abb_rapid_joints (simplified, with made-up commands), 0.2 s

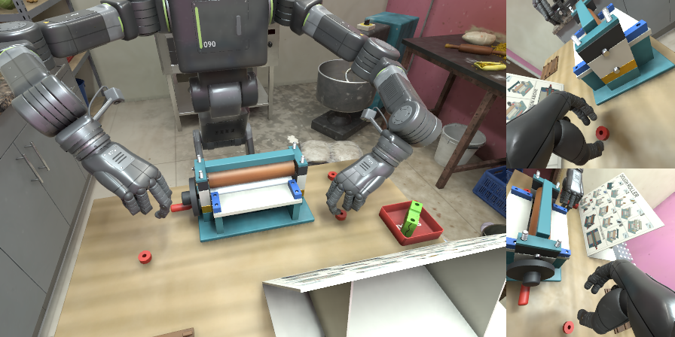R joints 88 47 -90 76 109 -56 -34, 569 -224 1037, 0 0 -100, 55 83 0, 34, tips 15 23 125, 23 71 126, 6 72 125, -10 41 66, -22 39 60. L joints 69 32 -68 55 103 -72 -67, 577 190 943, 0 0 -100, -16 99 0, 34, tips 15 -23 125, 24 -72 125, 6 -71 125, -10 -40 66, -22 -39 59. Torso joints 370. Base. Camera 966 -113 1429, -75 17 -64, 23 97 -1
T_ROB_R: MoveAbsJ [88.5,47.1,-90.5,76.2,109.2,-55.9,-33.9], v10, fine, tool0;
T_ROB_R: g_MoveTo 33.9;
T_ROB_R: Set_thumb [15.2,22.6,124.6];
T_ROB_R: Set_index [23.4,71.4,125.8];
T_ROB_R: Set_middle [6.2,71.6,125.5];
T_ROB_R: Set_ring [-9.8,40.6,66.1];
T_ROB_R: Set_little [-21.6,39.0,59.9];
T_ROB_L: MoveAbsJ [69.1,31.9,-67.7,55.2,102.7,-71.5,-66.7], v10, fine, tool0;
T_ROB_L: g_MoveTo 33.8;
T_ROB_L: Set_thumb [15.3,-22.6,124.6];
T_ROB_L: Set_index [23.6,-71.6,125.5];
T_ROB_L: Set_middle [6.3,-71.3,125.3];
T_ROB_L: Set_ring [-10.1,-40.3,65.7];
T_ROB_L: Set_little [-21.7,-38.8,59.4];
Set_torso [370.0];
Set_base [0.0,0.0,0.0];

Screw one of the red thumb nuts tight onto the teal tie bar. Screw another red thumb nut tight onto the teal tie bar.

T_ROB_R: MoveAbsJ [82.1,42.4,-87.6,60.0,118.2,-63.7,-61.6], v400, fine, tool0;
T_ROB_R: g_MoveTo 33.5;
T_ROB_R: Set_thumb [15.3,22.6,124.6];
T_ROB_R: Set_index [23.3,70.8,126.0];
T_ROB_R: Set_middle [6.1,71.6,125.5];
T_ROB_R: Set_ring [-9.9,40.6,66.2];
T_ROB_R: Set_little [-21.4,39.1,60.0];
T_ROB_L: MoveAbsJ [69.0,31.9,-67.7,55.1,102.7,-71.5,-66.8], v10, fine, tool0;
T_ROB_L: g_MoveTo 33.4;
T_ROB_L: Set_thumb [15.3,-22.7,124.7];
T_ROB_L: Set_middle [6.3,-71.0,125.8];
T_ROB_L: Set_ring [-10.2,-40.7,64.9];
T_ROB_L: Set_little [-21.5,-38.8,59.4];
